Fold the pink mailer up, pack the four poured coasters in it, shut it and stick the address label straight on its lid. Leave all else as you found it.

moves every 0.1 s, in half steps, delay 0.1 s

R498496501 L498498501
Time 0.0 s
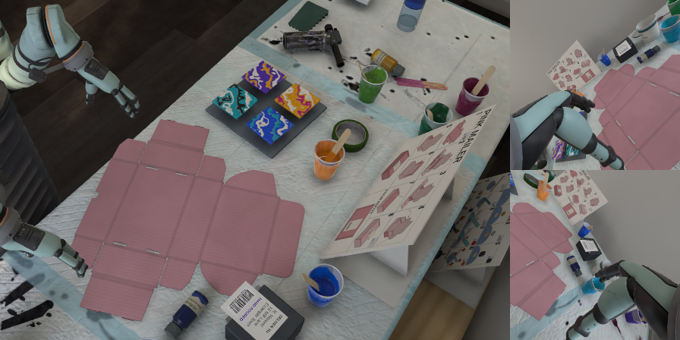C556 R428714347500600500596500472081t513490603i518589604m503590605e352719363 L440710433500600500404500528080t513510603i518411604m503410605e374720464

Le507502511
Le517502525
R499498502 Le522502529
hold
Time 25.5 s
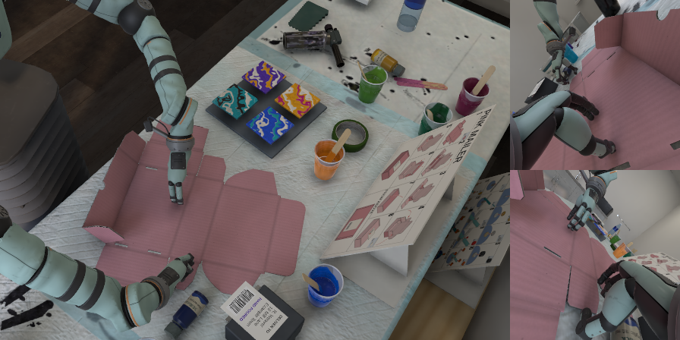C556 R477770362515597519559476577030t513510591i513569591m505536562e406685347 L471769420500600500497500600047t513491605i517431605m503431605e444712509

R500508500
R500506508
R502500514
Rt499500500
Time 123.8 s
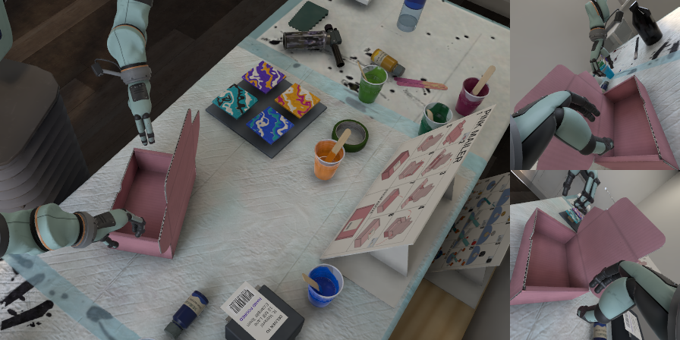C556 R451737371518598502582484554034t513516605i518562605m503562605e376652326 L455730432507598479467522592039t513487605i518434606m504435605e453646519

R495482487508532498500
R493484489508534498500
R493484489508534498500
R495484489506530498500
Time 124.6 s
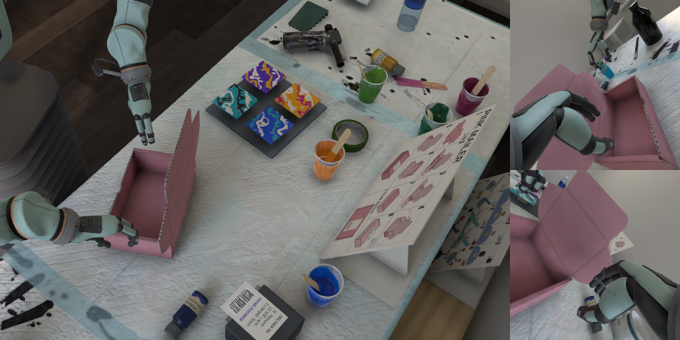C556 R449732366521598504596479516034t513516605i518562605m503562605e367657321 L455730432507598479467522592039t513487605i518434606m504435605e453646519

hold
hold
L497498503
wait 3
B501504495
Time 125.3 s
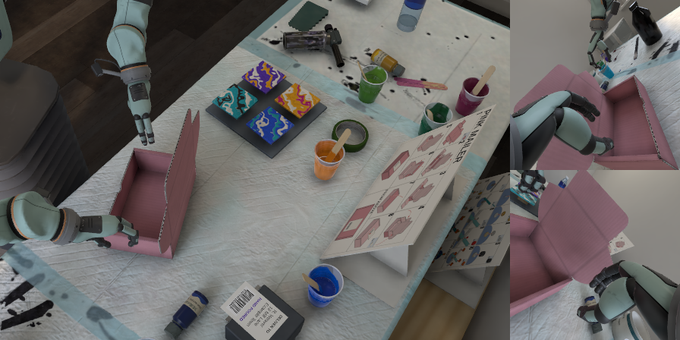C556 R449732366521598504596479516034t513516605i518562605m503562605e367657321 L455731432507598479467522592039t513487605i518434606m504435605e453646519

R497496503 B504516482
R500496506 B508530465
B512542451
B514548444
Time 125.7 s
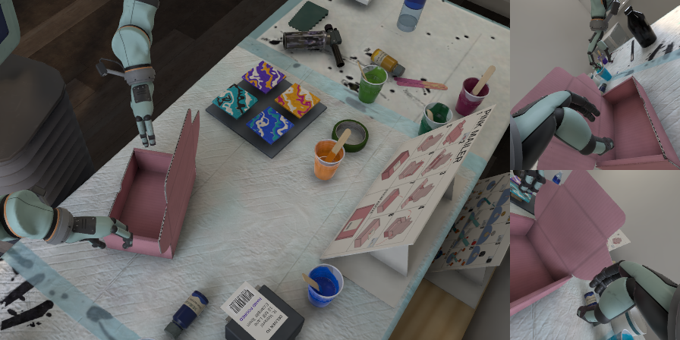C556 R446732366521598502597479509034t513516605i518562605m503562605e363657327 L457730431506598479475521594039t513487605i518434606m504435605e460646520

B514546445
B511539454
B507526469
B503511487
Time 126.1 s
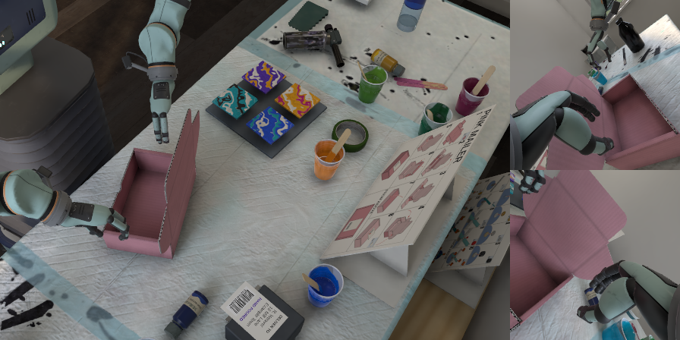C556 R444732371520598498598480494034t513516605i518562605m503562605e354657343 L465731434501597478489522597039t513487605i518434606m504435605e480646518

hold
hold
hold
hold
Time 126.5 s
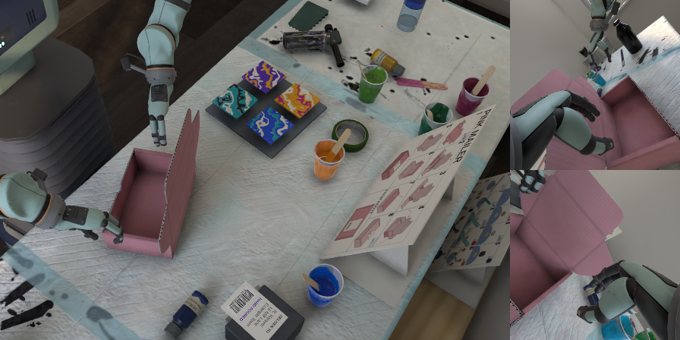C556 R442732369521598499597479493034t513516605i518562605m503562605e352657345 L463730432502598479490522597039t513487605i518434606m504435605e483646517

hold
hold
R498496501500502500500
hold
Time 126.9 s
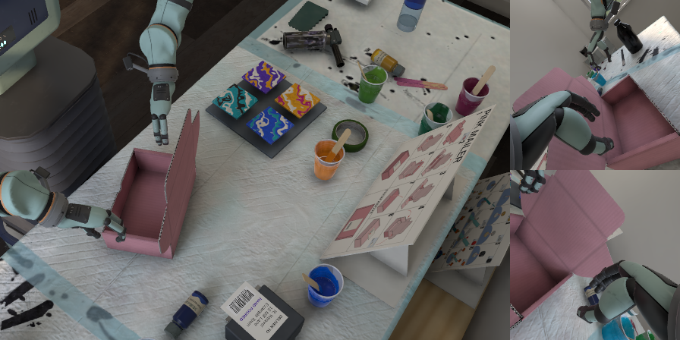C556 R443732370521598498598479493034t513516605i518562605m503562605e352657345 L464731432502598478490522597039t513487605i518434606m504435605e483646517

hold
Lt500509500i500491500m499492500
Lt501516501i499491501m499482501
Lt501518500i500482498m500481501
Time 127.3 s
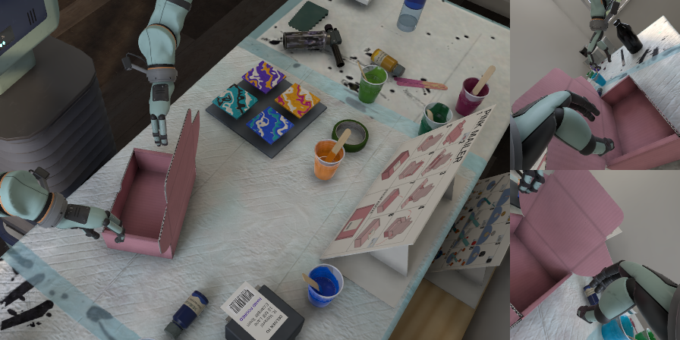C556 R443732369521598498597479492034t513516605i518562605m503562605e352657345 L464731432502598478490522597047t513490605i518430606m504431605e483646517

Lt500516498i501482497m500481499
Lt499511497i502482495m500481496
Li502482494m500481495
Li501483492m500486496
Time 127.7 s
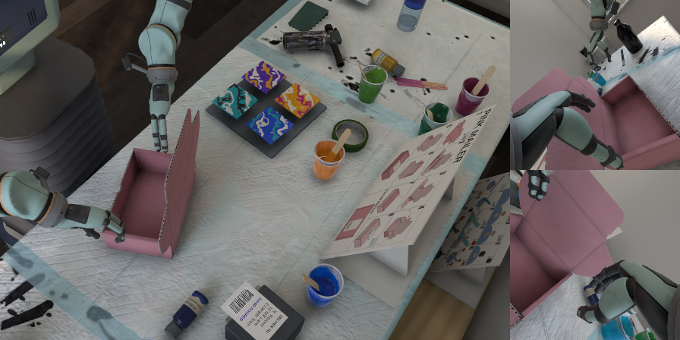C556 R443732369521598498598479492034t513516605i518562605m503562605e352657345 L464731432502598478490522597080t513509604i519410603m503407604e483646517

Li501487494m500491498
Lt500501500i501491495m500493499
hold
Lm500498499
hold
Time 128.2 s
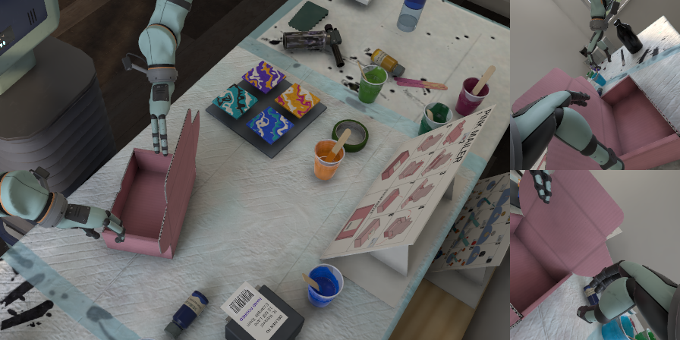C556 R443732369521598498598479492034t513516605i518562605m503562605e352657345 L464731432502598478490522597080t513512603i520393594m503392601e483646517

L501498510
L506498546500498500500
L512496586500496500500
L514496604502496501500
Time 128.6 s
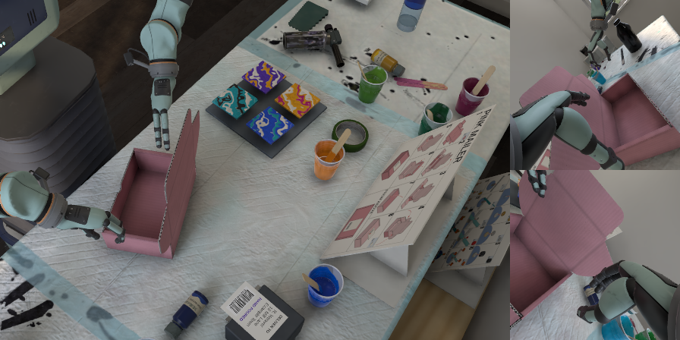C556 R443732369521598499598479492034t513516605i518562605m503562605e353657345 L465731439502598478489522597080t513512603i520393594m503392600e483646522

L515498606502494501500e483496603
L524502601502492501500e476492597
L537506594505488503500
L559510576507482502500
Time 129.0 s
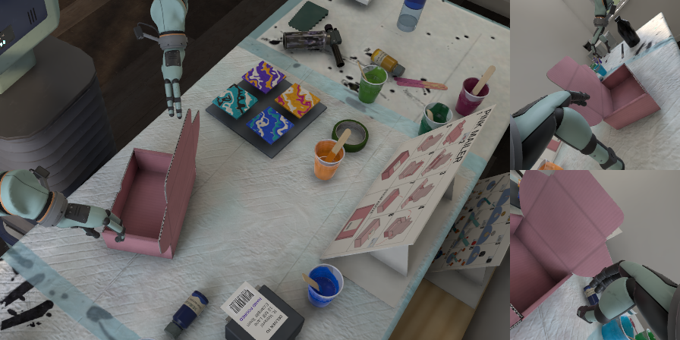C556 R443732370521598498597479492034t513516605i518562605m503562605e352657345 L470731461503598480484520596080t513512603i520393594m503392600e479645545

L578516554509476502500
L591520526509472504500
L598522504510468506500
L599522493511468503500
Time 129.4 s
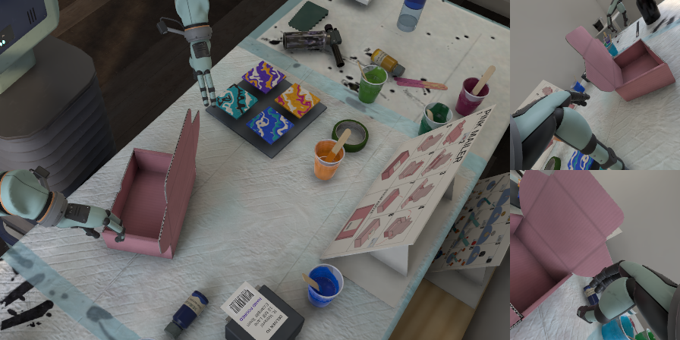C556 R443732370521598498598479492034t513516605i518562605m503562605e353657345 L487735471502599486465514593080t513512603i520393594m503392600e475645553

L598522489511468501500
L598522487511468501500
L598522487511468503500e519496413
L594524486509470502500e516504411
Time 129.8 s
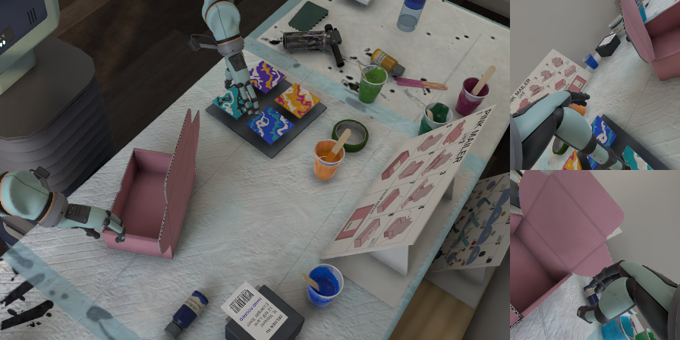C556 R443732370521598498598479492034t513516605i518562605m503562605e353657345 L510741469501600494444505582080t513512603i520393594m503392600e480644541

L585532486508472500500
L558546491506480500500
L530552496504490499500
L512534499
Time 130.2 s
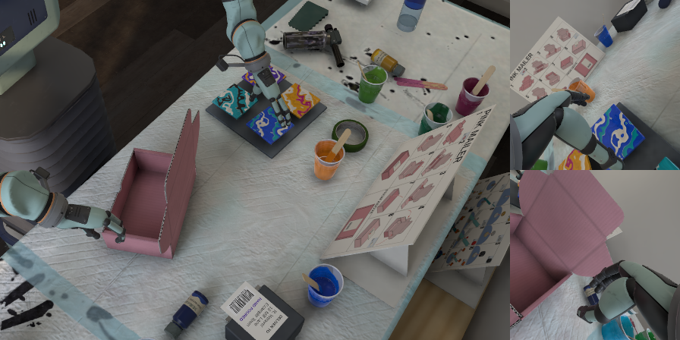C556 R443732369521598498598479492034t513516605i518562605m503562605e353657345 L525750467499600500430499572080t513512603i520393594m503392600e483648524

L501510502499498498500
hold
L498498501
hold
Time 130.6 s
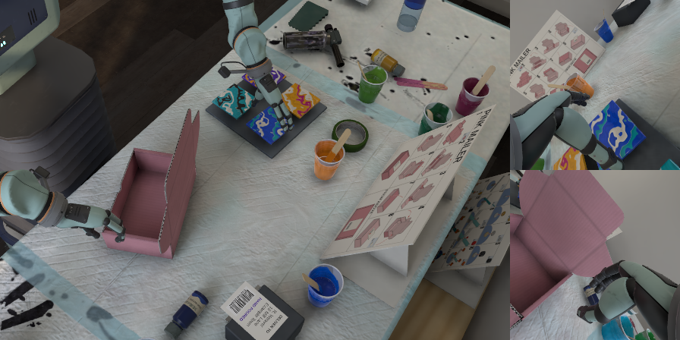C556 R443732370521598498597479492034t513516605i518562605m503562605e352657345 L526753467500600500429500571080t513512603i520393594m503392600e484652523

L498500501
L498514501
L496530501
L496532501
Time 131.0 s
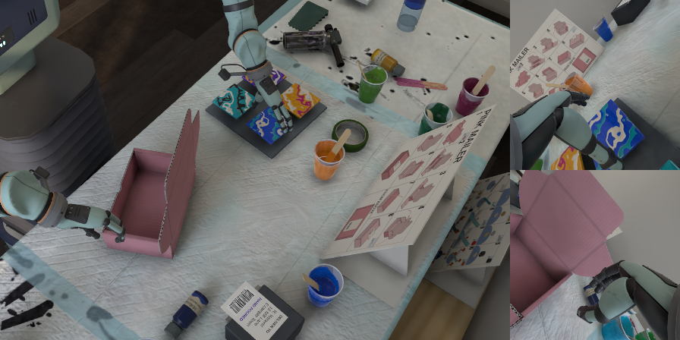C556 R443732369521598498598479492034t513516605i518562605m503562605e352657345 L526756467500600500429500571080t513512603i520393594m503392600e485654523

L499526502
L499524502
L498522501
L498512501
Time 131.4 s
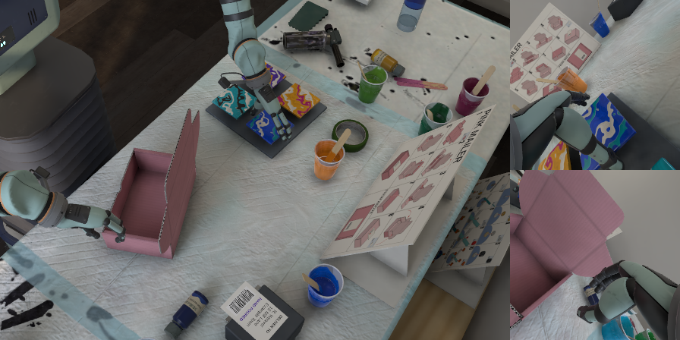C556 R443732369521598498598479492034t513516605i518562605m503562605e352657345 L526763467500600500429500571080t513512603i520393594m503392600e486661523

L499502502
L499498502
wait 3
L498496501
L500494500
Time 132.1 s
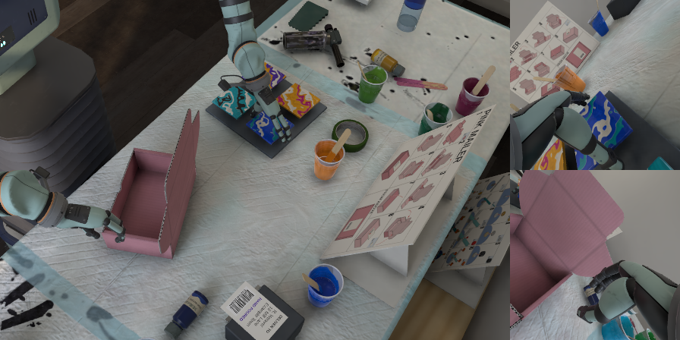C556 R443732369521598498598479492034t513516605i518562605m503562605e352657345 L526764467500600500429500571080t513512603i520393594m503392600e486663523

hold
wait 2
Lt500497501m500512504
Lt499488502
Lt498482503
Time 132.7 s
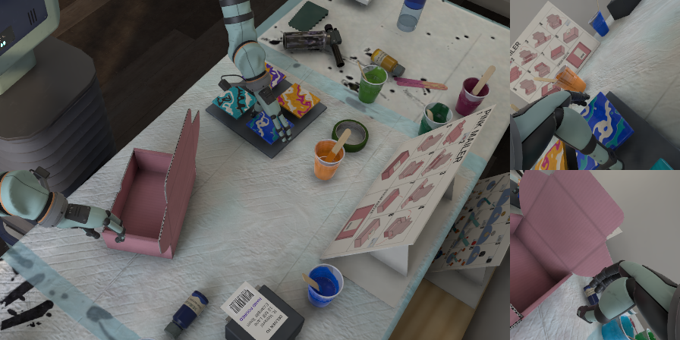C556 R443732369521598498598479492034t513516605i518562605m503562605e352657345 L526764467500600500429500571080t513512603i520393594m503394601e486663523

Lm500504501
Lt498492501m500503501
Lt503498500m500507502
Lt506499500m501511503
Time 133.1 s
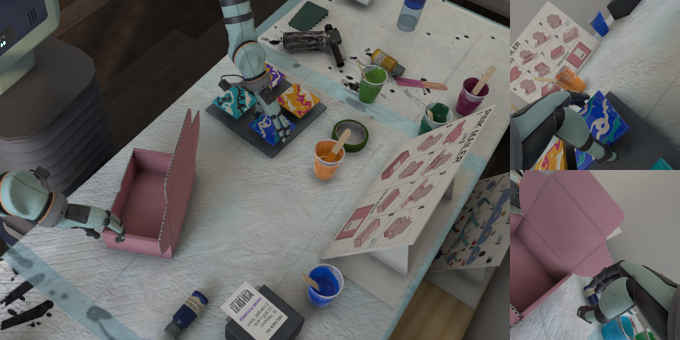C556 R443732369521598498598479492034t513516605i518562605m503562605e352657345 L526764467500600500429500571080t511499605i520393594m503401603e486663523

Lt509499500m501514503
Lm501514503
Lt501496501
hold
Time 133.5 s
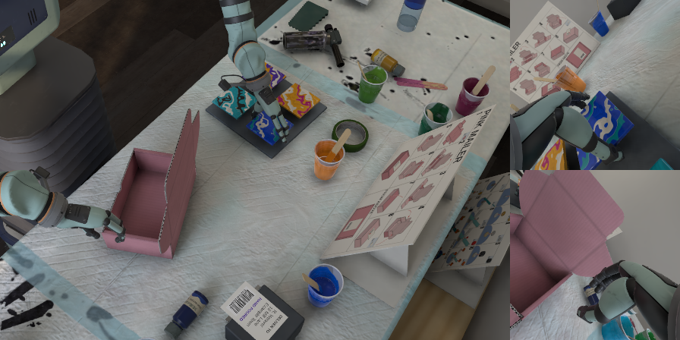C556 R443732369521598498598479492034t513516605i518562605m503562605e352657345 L526764467500600500429500571080t519504604i520393594m504407605e486663523

hold
L498480501
L496458501
L488428503
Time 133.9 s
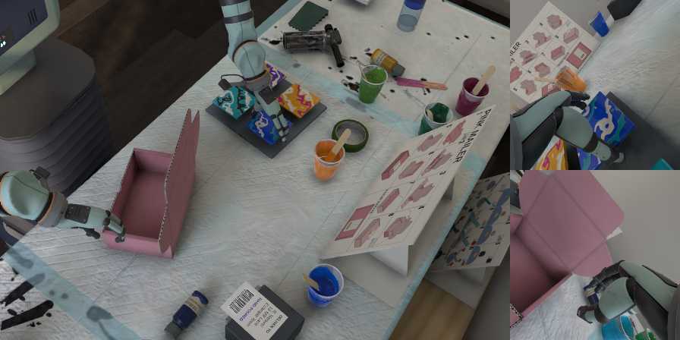C556 R443732369521598498598479492034t513516605i518562605m503562605e352657345 L526762467500600500429500571080t519505604i520393594m504409606e486661523

L476410504500504500500
Re503500497 L445430510500512500500e484432519
L411462515500518500500
L396484514501522502500
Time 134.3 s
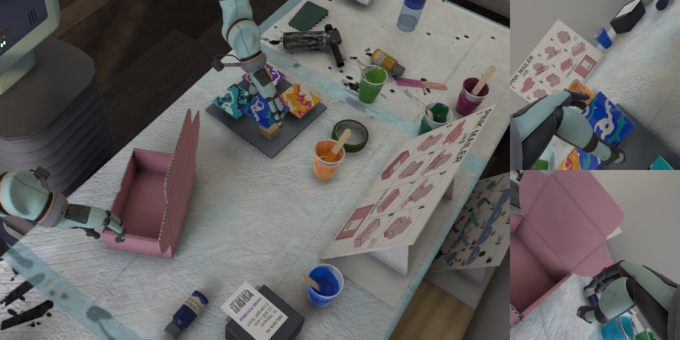C556 R443732369521598498598479492034t513516605i518562605m503562605e352657345 L520747467501600500432501574080t519505604i520393594m504409606e483647527

L392494515501524502500e494504549
L391498516501524502500e495518559
L389498516501524502500e495526553
L388498515501526502500e495522538
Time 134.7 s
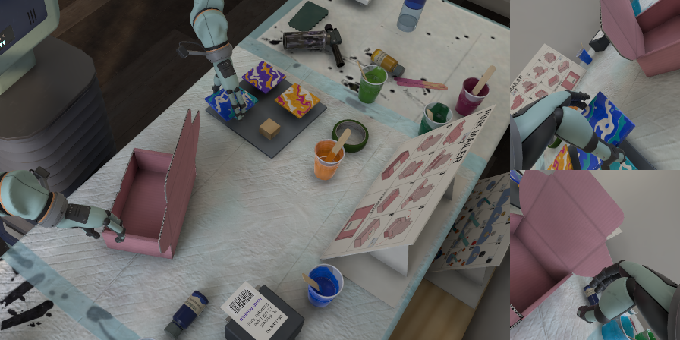C556 R443732370521598498598479492034t513516605i518562605m503562605e352657345 L497745470501600500445501584080t519505604i520393594m504409606e481646539

L390496506500526500500
L394498488501528502500
L402496464501532502500
L425498435501530502500
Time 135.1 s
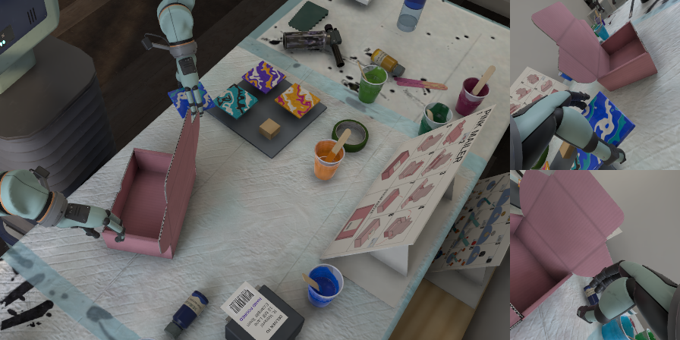C556 R443732370521598498598479492034t513516605i518562605m503562605e353657345 L474745470501600500463500593080t519505604i520393594m504409606e481650543

L448498412501528502500e516498395
L466498401500528500500e504492381
L477496396498526501500e496486387
L483494395498524501500e484488389
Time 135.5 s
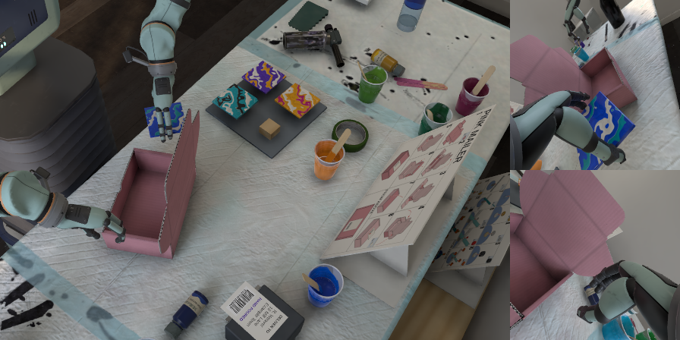C556 R443732369520598498598479492034t513516605i518562605m503562605e353657345 L462746452500600501485499599080t519505604i520393594m504409606e484650522

L486498396500522500500
L487492394498522501500
L487498394498522501500
L489496393498522499500
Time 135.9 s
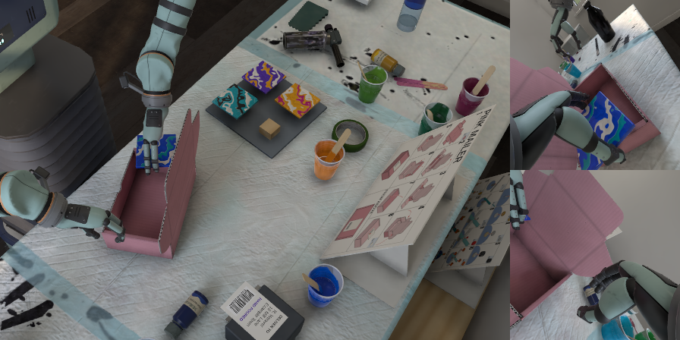C556 R443732369521598498598479492034t513516605i518562605m503562605e353657345 L458745429500600501502499600080t519505604i520393594m504409606e479647497

L489496402498522499500
L493494442498514501500
L497494482
hold
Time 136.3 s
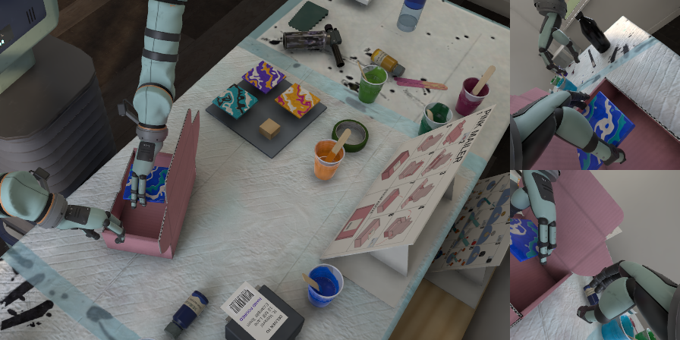C556 R443732369521598499598479492034t513516605i518562605m503562605e353657345 L456745409500600501517499598080t519505604i520393594m504409606e468645478

hold
L501496504498500499500
hold
L501518502500504500500
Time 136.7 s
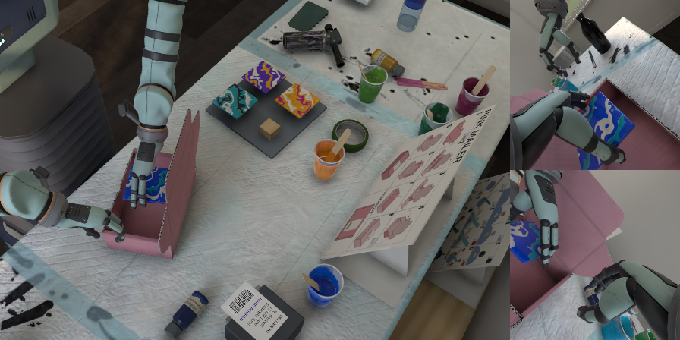C556 R443732370521598498598479492034t513516605i518562605m503562605e353657345 L457745409500600500517500598080t519505604i520393594m504409606e468646479

L501552502500510500500
L502570501500512500500
L501570502
L501558502
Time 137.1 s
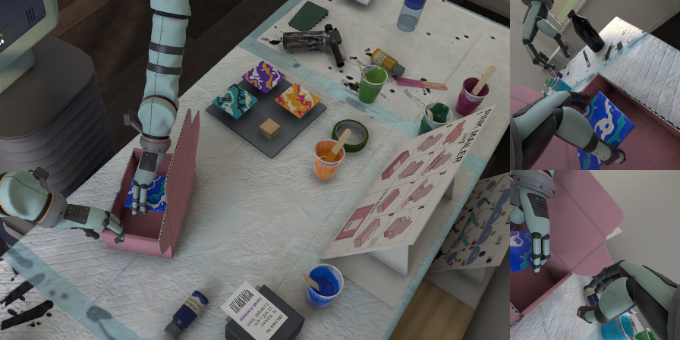C556 R443732369521598498597479492034t513516605i518562605m503562605e353657345 L457755408500600500523500597080t519505604i520393594m504409606e470655477

L499546502
L499534502
L497524503
L499514502
